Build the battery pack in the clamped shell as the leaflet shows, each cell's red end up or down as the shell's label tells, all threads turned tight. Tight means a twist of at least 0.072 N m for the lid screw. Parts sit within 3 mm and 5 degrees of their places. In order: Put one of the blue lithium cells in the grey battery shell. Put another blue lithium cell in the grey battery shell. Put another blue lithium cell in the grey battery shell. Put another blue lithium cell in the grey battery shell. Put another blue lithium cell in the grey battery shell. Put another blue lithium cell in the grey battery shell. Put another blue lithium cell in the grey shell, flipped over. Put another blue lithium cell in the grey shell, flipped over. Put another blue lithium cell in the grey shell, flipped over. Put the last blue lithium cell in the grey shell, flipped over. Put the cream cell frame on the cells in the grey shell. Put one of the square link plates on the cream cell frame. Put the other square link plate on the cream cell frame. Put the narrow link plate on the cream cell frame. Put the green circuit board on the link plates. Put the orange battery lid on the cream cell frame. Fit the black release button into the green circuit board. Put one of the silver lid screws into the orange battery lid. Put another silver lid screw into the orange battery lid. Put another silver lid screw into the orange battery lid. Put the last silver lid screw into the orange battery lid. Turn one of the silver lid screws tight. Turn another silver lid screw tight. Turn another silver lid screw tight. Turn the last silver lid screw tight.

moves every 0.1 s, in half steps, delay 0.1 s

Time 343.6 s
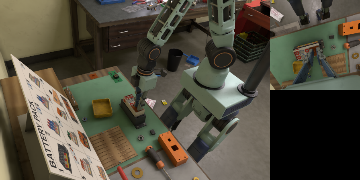C542 R522670421499600500551500414013e569531448

R476450532
R456472554
R442504573e465512534
R434524582502502499500
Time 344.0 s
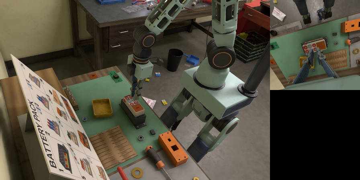C542 R514665432500600499551500414013e570531453

R436526581
R438526578
R439526579
R437528583
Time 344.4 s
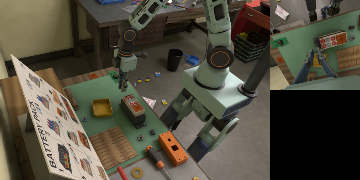C542 R500670448501600499550499414013e559537461

R436528581501502502500
R438528578
R437528580
R439526579
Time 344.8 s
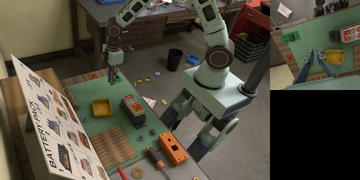C542 R486676466501600499550499413013e548546470

R438526578
R438526578e462552545
R438526578501502502500
R443524574
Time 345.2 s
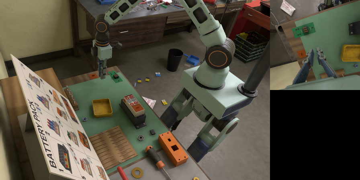C542 R472682482501600499549499413013e540557480

R449522566
R464516544
R477510527
R490504514
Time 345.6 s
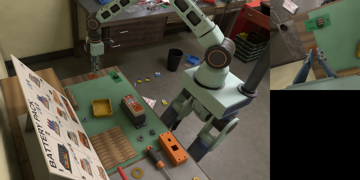C542 R464686493500600499549499413013e535566484

hold
R500500500
hold
R499502498
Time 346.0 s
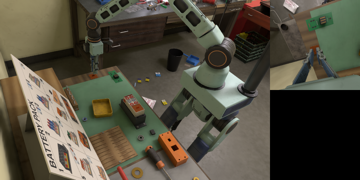C542 R463686493500600499549500413013e534566484

R496510498
R492518495
R492526495
R498524497
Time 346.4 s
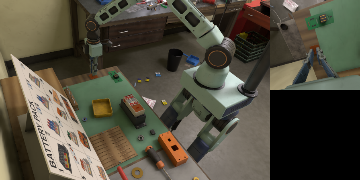C542 R462689493500600499549500413013e533568484

R501514497
hold
R500502500
R500500500500500500487
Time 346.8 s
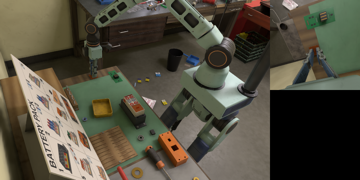C542 R462691492500600499549500413013e532569484

hold
hold
R500500500
hold
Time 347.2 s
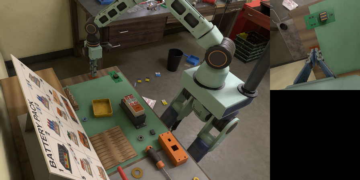C542 R462691492500600499549500413002e532569484

hold
R502488499
R506476491
R524472471501500502500
R543472449
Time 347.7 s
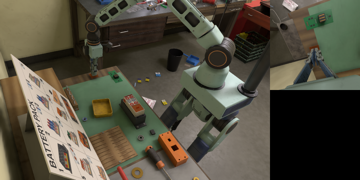C542 R464687490499600500549500413002e534564483

R557470433503498501500
R560468426
R563468424500498500500
R565468423
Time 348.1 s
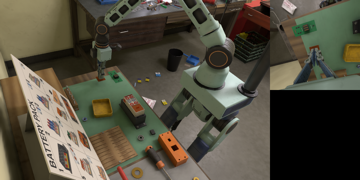C542 R478681475498600501550502413002e543551473

R565468423500500500500
R562468422500500500500e548454464
R565468423
R565468423500498500500
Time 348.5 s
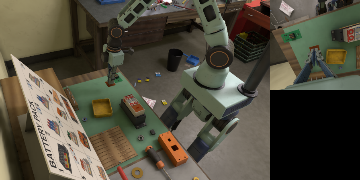C542 R492674458496600502550504413002e554540465

R564468421500498500500
R562470422500498500500
R564468421498500501500
R563472424498500501500
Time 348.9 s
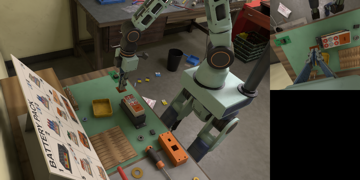C542 R506667442494600503551505414002e567533455

R557488430500498500500
R547510444
R526522467
R510526486
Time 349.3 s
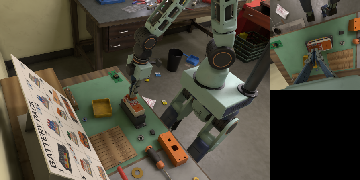C542 R516668430494600503551506414002e572530450

R501518497
hold
hold
hold
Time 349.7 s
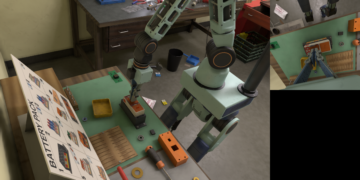C542 R516670430494600503551505414002e570531450

R501502502
R501506502499500503500
R501508502
R500508500
R502506499
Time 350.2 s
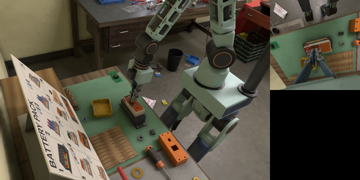C542 R516671430493600502551506414002e569531450

R504502500
R506500498
R505500497499502498500
R503504501497502492500
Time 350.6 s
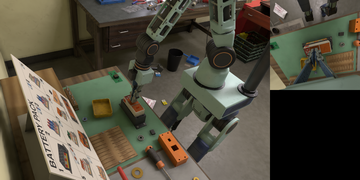C542 R517671430493600502551506414002e569531450

R498506501496500486500
R498506501
R498504501500500496500
hold
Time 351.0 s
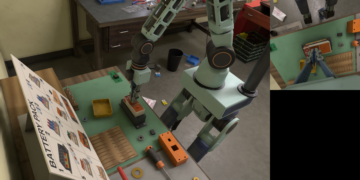C542 R517672430500600500551500414002e566533452

hold
R501502502500500500510
R502502499500500500507
R500502500
